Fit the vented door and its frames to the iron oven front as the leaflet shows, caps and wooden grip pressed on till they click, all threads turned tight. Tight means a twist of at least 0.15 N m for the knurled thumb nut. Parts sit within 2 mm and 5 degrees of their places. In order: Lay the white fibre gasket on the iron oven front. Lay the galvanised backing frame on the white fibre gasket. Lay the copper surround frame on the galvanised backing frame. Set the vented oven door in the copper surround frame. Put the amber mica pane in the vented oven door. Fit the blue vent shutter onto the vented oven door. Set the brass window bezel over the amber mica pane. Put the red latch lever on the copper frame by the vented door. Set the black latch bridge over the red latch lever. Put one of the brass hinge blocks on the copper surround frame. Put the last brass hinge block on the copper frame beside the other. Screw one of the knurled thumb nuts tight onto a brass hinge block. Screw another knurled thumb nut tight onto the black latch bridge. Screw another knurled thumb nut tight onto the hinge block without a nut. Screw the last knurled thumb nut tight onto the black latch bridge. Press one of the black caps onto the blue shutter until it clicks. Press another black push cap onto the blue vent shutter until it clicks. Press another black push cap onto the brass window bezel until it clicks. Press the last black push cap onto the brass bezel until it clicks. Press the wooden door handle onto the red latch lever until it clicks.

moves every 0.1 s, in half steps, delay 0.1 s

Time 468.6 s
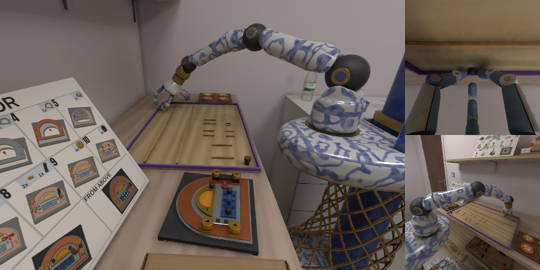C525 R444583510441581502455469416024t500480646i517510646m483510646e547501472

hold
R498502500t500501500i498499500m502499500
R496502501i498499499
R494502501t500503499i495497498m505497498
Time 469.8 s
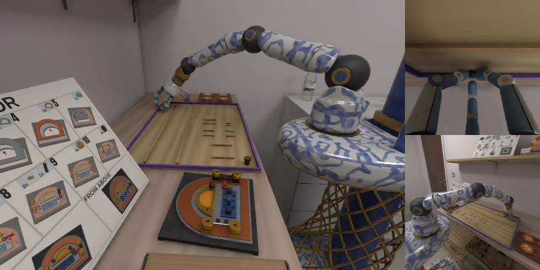C525 R443584510441581502455469416014t500484645i513507645m488507645e546503471

Ri499499500
R500498500
R500496500
R500494500t500501500m501500500
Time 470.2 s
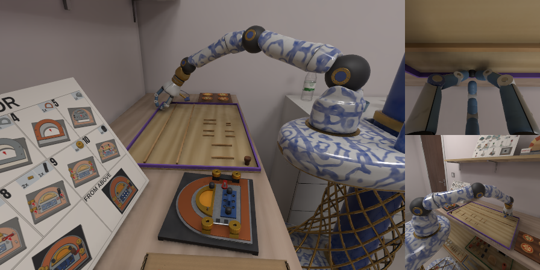C525 R443584510441581502455469416014t500483645i513507645m488507645e546502471

R504492499
R508492499
R508492501
hold
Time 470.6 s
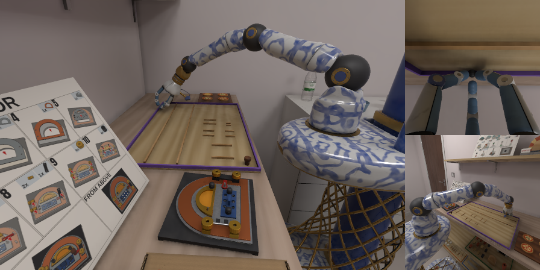C525 R444582510441581502455469416013t500484645i512507645m489507645e548500472

R502500500
hold
hold
R504498487
R514498468
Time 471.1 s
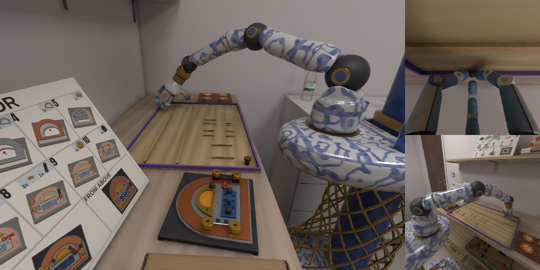C525 R445582509441581502455469416013t500484645i512507645m489507645e548499471

R517496451
R516498441i499498499
R509498432
R502498427
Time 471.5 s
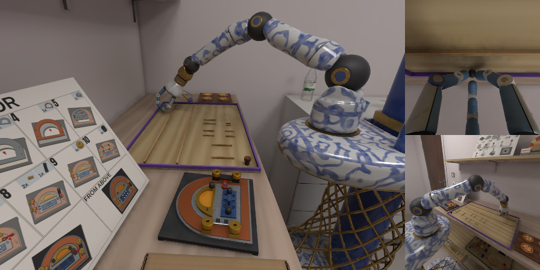C525 R448582498441581502455469417013t500484645i512507645m489507645e550489468

R500498425t500502500
R497500424i499499500
R498498426
R497498424i498499500m501499500
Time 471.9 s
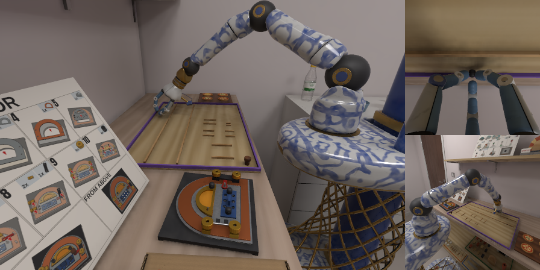C525 R447582483441581502454469417013t500484646i513507645m489507645e549482461

R497498424498498500500t500502499i497498499
R497498424
R497498424i498497499
R497498424
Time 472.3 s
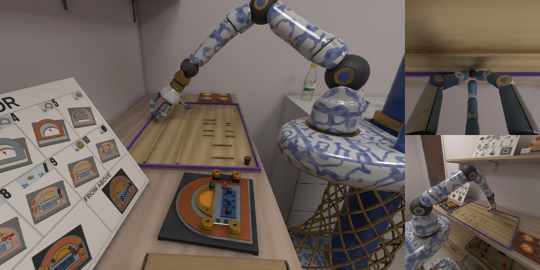C525 R447581467441581501455468416011t500485646i512507646m490506645e546478453

R497498424
R500498425500500500500m501500500
R499498434
R499498450
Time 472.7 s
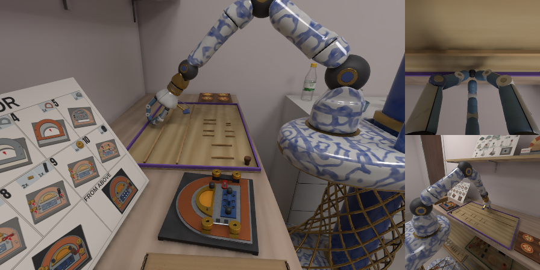C525 R447581452441581502455469416011t500484646i512507646m490506645e544474443

R498498470
hold
hold
hold
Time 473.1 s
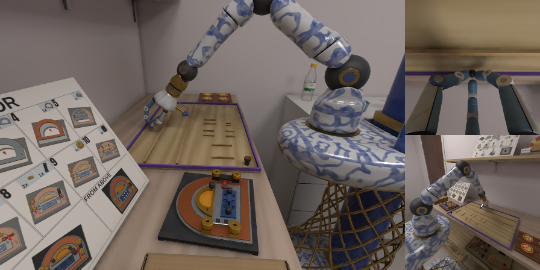C525 R446581448441581502455469416011t500484646i512507646m490506645e543473440

R503506493
R505510489
R504512487
R505512489
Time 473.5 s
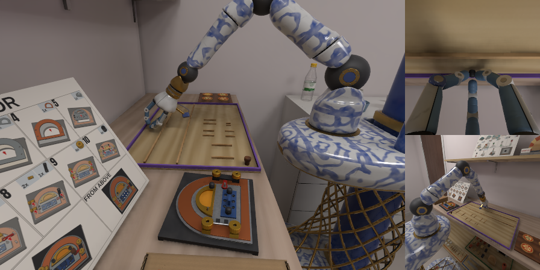C525 R447582446441581502455469416011t500484646i512507646m490506645e543473439

R503510493
R501508496
hold
hold
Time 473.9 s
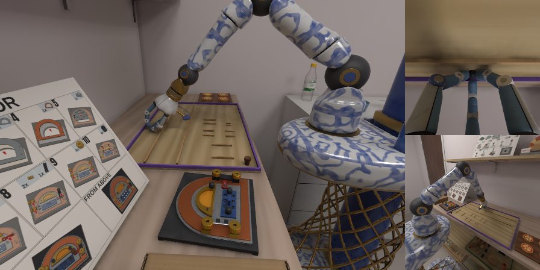C525 R448584445441581502455469416010t500485645i512507646m490506645e542474439

hold
R500502500t500501500i500499500
Rt500499500i501500500
Rt500498500i501501500m499501500
Rt500497500i502501500m498501500
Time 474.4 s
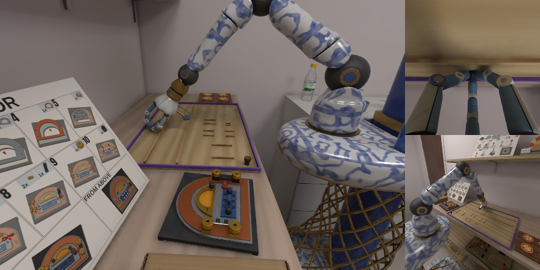C525 R448584445441581502455469416011t500485645i512508646m490506645e542474439

Rt500496500i502501500m497502500
Rt500495501i503501500m497502500
Rt500495501
Rt500495502
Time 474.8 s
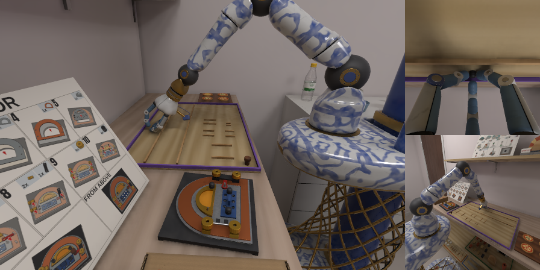C525 R448584445441581502455469416017t500483644i515509646m487508645e542474439

Rt500495502i502500500
R500500500t500495502i502500500
R500498500t500494502
R500496502t500494502
R501496504499500490500t500495502i499500500
R499498504499500480500i499500500
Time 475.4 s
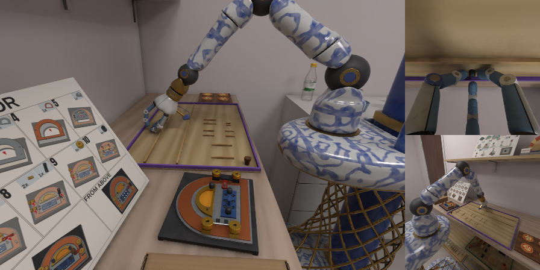C525 R448583445442581502455469416021t500479645i516509646m487508645e542473438

R496498501498500472500e478510459
R498498500497500468500t500499501
R498498502499500466500
R497500505499502466500t500502500i501501501m497501501
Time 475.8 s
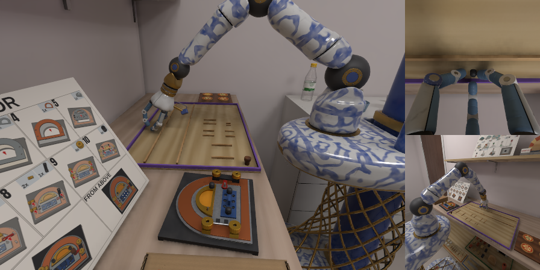C525 R448583445459591500450477416021t500477647i516509646m487508645e537477431

R496500503499502466500t500503500
R498500500499500466500i502501500m496502501
R498500502499500466500t500501500i502500500
R498502502500500470500t500499500m498501501
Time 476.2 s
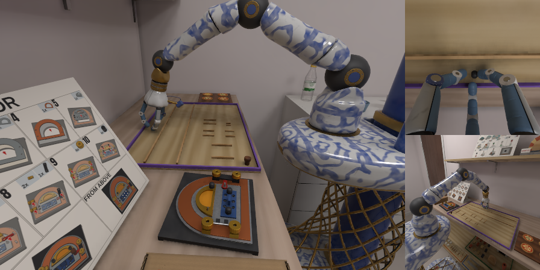C525 R448584445483598499446489416023t500480647i517510646m484509646e530488428

R498502502499500476500
R500502500499500482500
hold
R500500500499500496500
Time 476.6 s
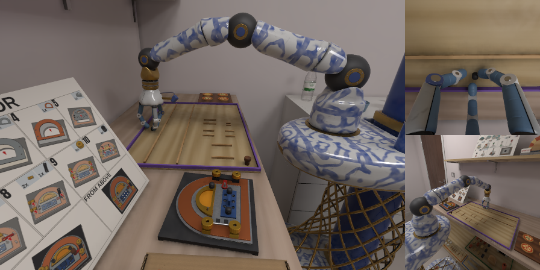C525 R448584445499600498446498416025t500479647i518510646m482510647e526498429

hold
R500500500
hold
R497502494
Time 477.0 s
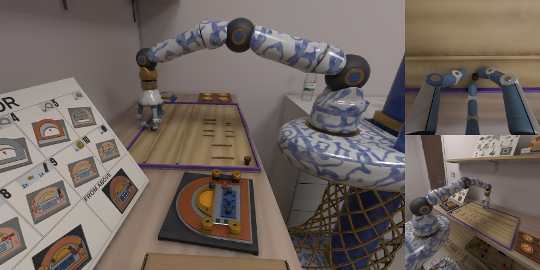C525 R448584445500600498445498416025t500479647i518510646m482510647e526499429

R497504490
R497506492500500498500
R500506498
hold
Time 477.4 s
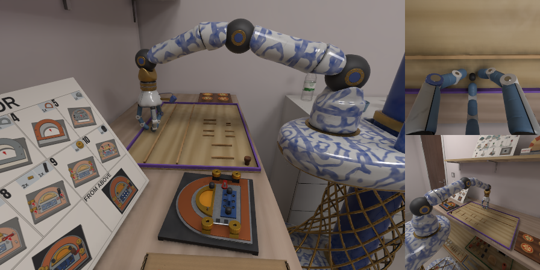C525 R448585444500600498446498416025t500479647i518510646m482510647e525501429

R500504500m499500500
Rt500502500i498499500m502498500
Rt500505500i496498500m504497500
hold
Rt500505500i496498500m504498500
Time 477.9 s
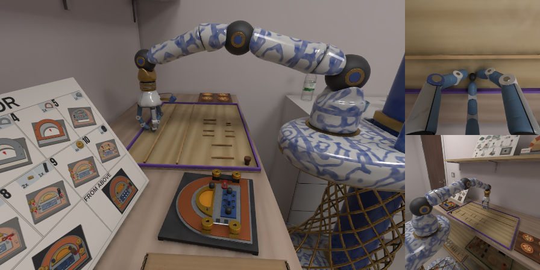C525 R448585444500600498445498416018t500483646i515509646m485508647e525501429

Rt500505500i496498500m504498500
Ri496498500m504498500
R500504500500500500500t500505500i496498500m504498500
Rt500503500i498499500m504498500
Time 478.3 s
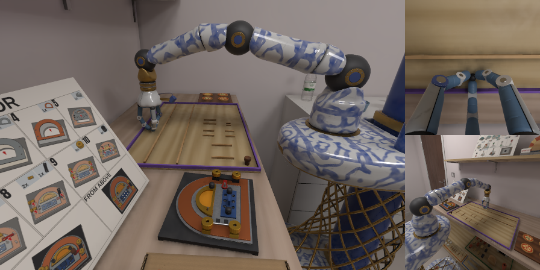C525 R447585444500600498445498416011t500487647i512507647m488507647e525501429

Rt500502499i497498498m503498498
Rt500505497i493496496m507496496
hold
hold
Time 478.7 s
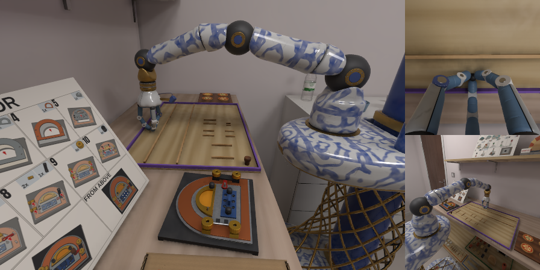C525 R447585444500600498445499416009t500488646i511506646m489506646e525501429

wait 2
R502502498
R502492498
R502482500
R500476502
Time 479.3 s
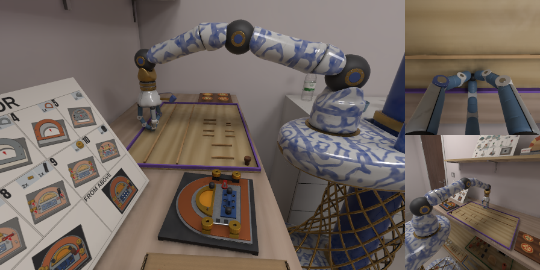C525 R448584444500600498445498416009t500488646i511506646m489506646e525500428

R500478502
R500486500
hold
hold
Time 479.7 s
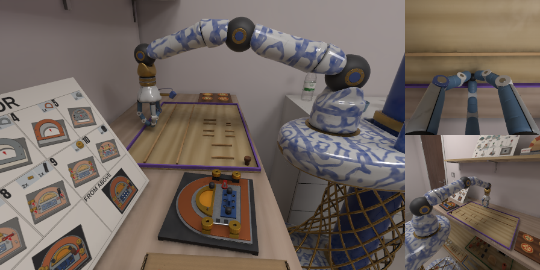C525 R448580444500600498446498416009t500488646i511506646m489506646e526499428

hold
R501478496
R506458487
R522456458
R538468424
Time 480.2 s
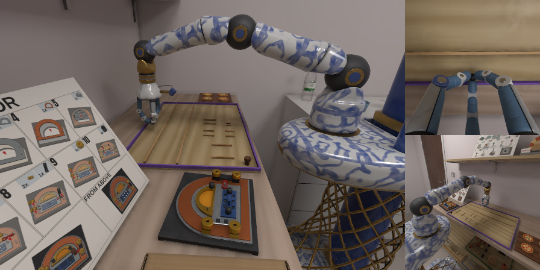C525 R448575442500600498445498416009t500488646i511506646m489506646e528492426

R552484396
R558494381500498500500
R561500376
R561500374
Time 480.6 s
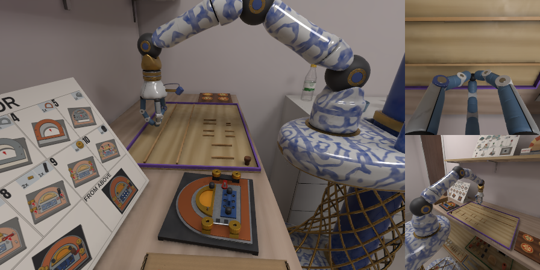C525 R459572421500600498446498416009t500488646i511506646m489506646e536475414

R559500376500500500500
R559500376
R561500374
R561500376
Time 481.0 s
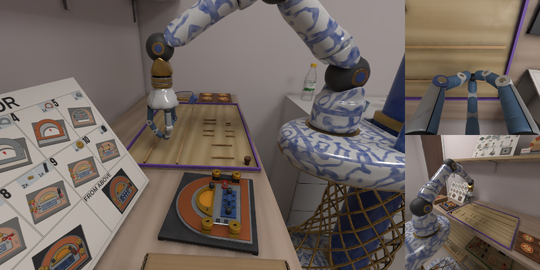C525 R472572395499600499446499416009t500488646i511506646m489506646e544467402

R559500376e536482438
R560500378
R559500376
R559500376500500500500
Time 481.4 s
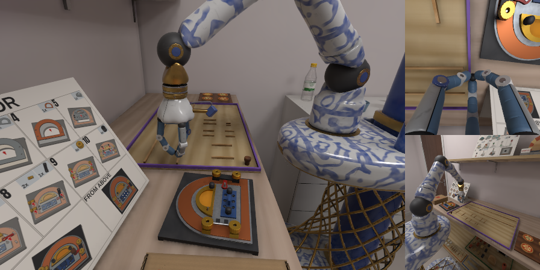C525 R484572369500600500446499416009t500488646i511506646m489506646e551464390

R559500376
R558500381
R552504396
R542508411
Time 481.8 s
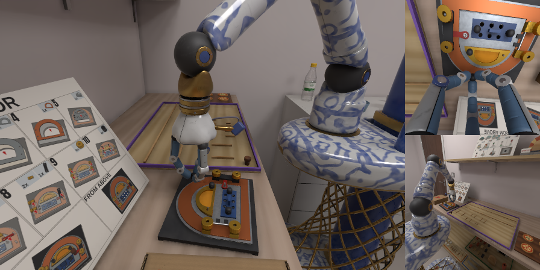C525 R497572345500600500446500416009t500488646i511506646m489506646e557465379

R528516440
R514522468
R507516489
hold
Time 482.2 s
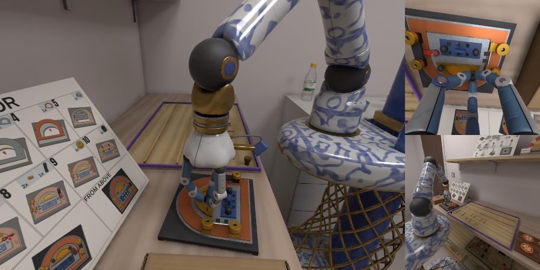C525 R502576334500600500446500416009t500488646i511506646m489506646e558467374

R500500502
hold
hold
hold
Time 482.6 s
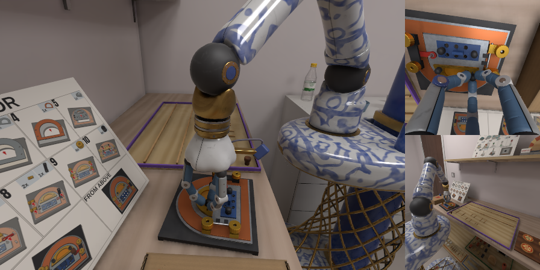C525 R502576334500600500446500416009t500488646i511506646m489506646e558467375

R500504500
R500510500
R500510500
R500508500
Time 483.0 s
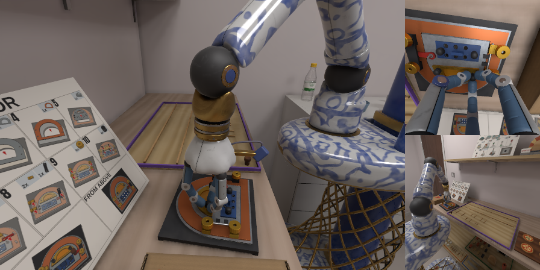C525 R502578334500600500446500416009t500488646i511506646m489506646e557468374

R500506500
R500506500
R500504500
hold
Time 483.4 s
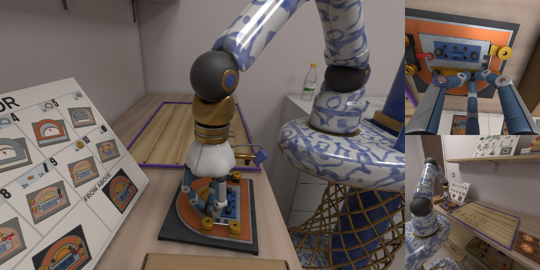C525 R502579334500600500445500416009t500488646i511506646m489506646e557468374

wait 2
Rt500502499i497498498m503498498
Rt500499500i499500500m501500500
Ri501501500m499501500
Rt500499500i502501500m499501500
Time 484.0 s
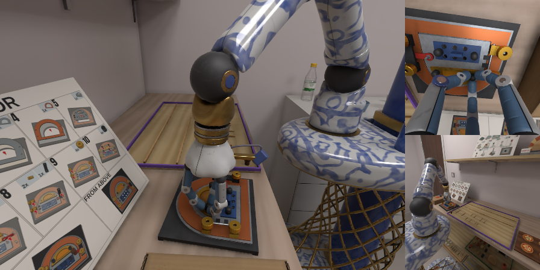C525 R502579334500600500446500416010t500487647i512507647m489506647e557468374

Rt500498500i502501500m498501500
Rt500498500i502501500m498501500
hold
Rt500498500m498501500
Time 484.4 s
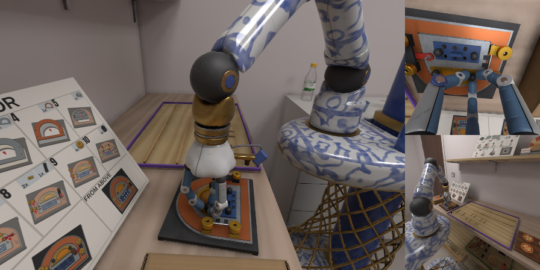C525 R502579334500600500446500416015t500484647i514508647m487508647e557468374

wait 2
R500498500
R500496500
R500492500
R502490500
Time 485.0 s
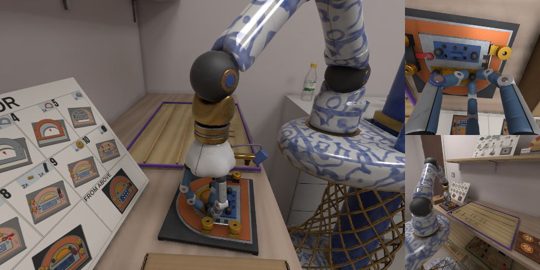C525 R502579334500600500446500416017t500483647i514508647m485508647e557468374

R500490500t500505500i496498500m505498500
R500494500
R500496500t500505500i496498500m505497500
Rt500505500i495497500m505497500
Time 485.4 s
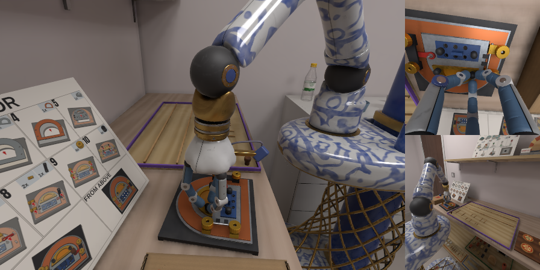C525 R502577333500600500446500416009t500488647i511506647m489506647e557468374

Rt500505500m505497500
Rt500505500i495497500m505497500
R500502502t500501500i495497500m501499500
R500506500t500503498i496498498m504497497
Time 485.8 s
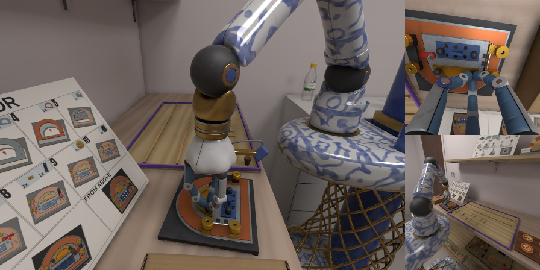C525 R502577334500600500446500416001t500491647i507504648m492505648e557467374

R500510500t500506496i493496495m509495494
R500512500
R500514502m508496496
R500516500t500505498
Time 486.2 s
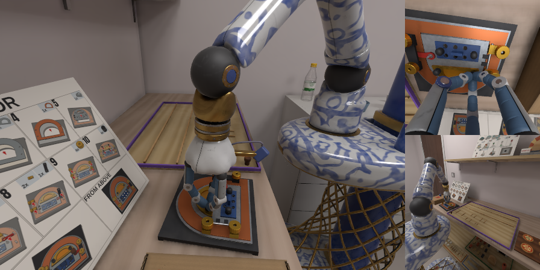C525 R502578333500600500446500416000t500492646i507504646m493504646e557468374

R500520500
R500522500
R502522500
hold
hold
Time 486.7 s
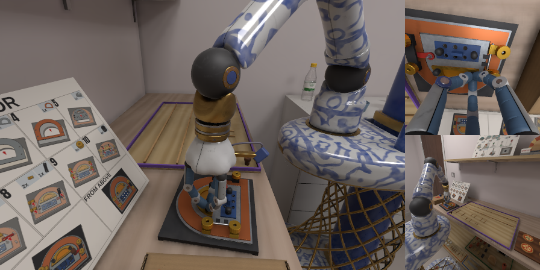C525 R502578334499600500445499416000t500492646i507504646m493504646e557468374

R500512500
R500502500t500504498i495497497m506496497
R500494500t500501499i498499499m502499499
R502484500t500499500i501500500m499500500
R502480500t500498500i502501500m497502500
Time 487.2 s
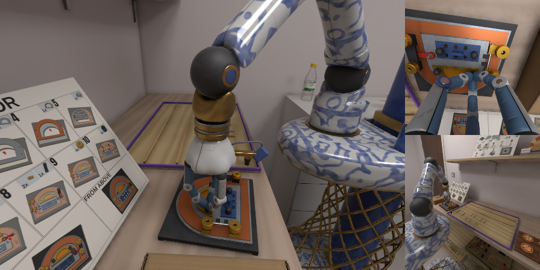C525 R502577333500600500446500416000t500492646i507504646m493504647e558467375

R500480500t500492500i507504500m493504500
R500488500t500492500i507505500m492504500
Rt500493500
hold
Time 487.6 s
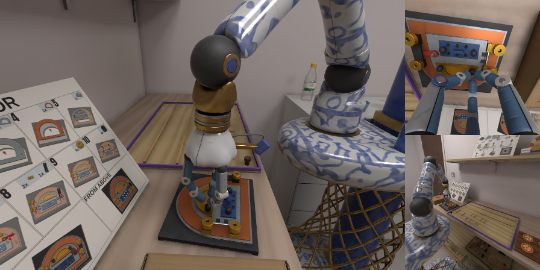C525 R502574333500600500446500416014t500484646i513508646m487508646e558466375

hold
R511500521500498500500t500497500i503501500m497502500
R526500543500496500500t500495501i505502501m496503500
R542498569500494500500
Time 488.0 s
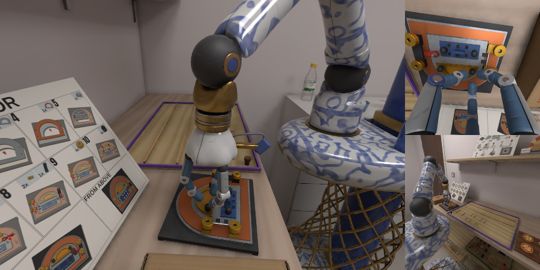C525 R504574336500600500446500416021t500481646i516509646m484509647e560463378

R553498587500494498500i503502500
R563500604502492498500t500499500
R571500615502492498500
R573500619502490498500
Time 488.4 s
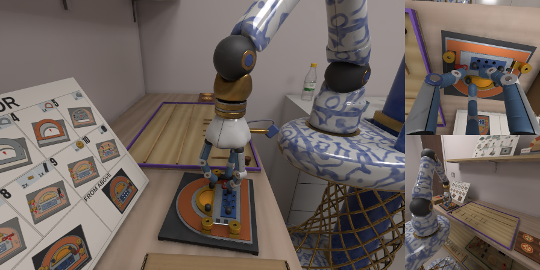C525 R515574355500600500450500413029t500478647i519511646m481511647e568453389

R571500617502492498500
R563502604502492498500
R555506589502494498500
R537512559502496498500
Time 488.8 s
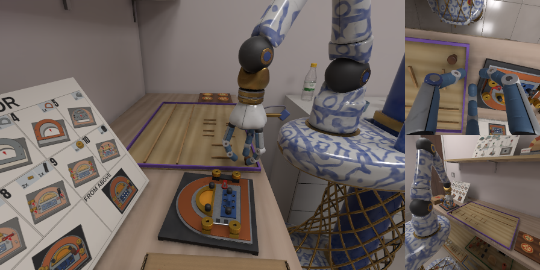C525 R529573377500600499455499410029t500477647i520511646m481511647e577446401

R521516535502496498500
R508512515
R503506506
hold
